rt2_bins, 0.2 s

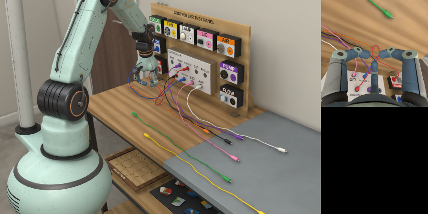R 476 238 135, 11 10 -99, 15 98 11, 23, tips 0 -19 133, 17 10 133, -16 10 132. Base. Camera -428 -1063 828, 53 72 -45, 79 -62 -7

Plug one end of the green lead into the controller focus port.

0 95 136 118 118 137 181 214 128 128 128 128 128 128 128 128 128 128 128 128
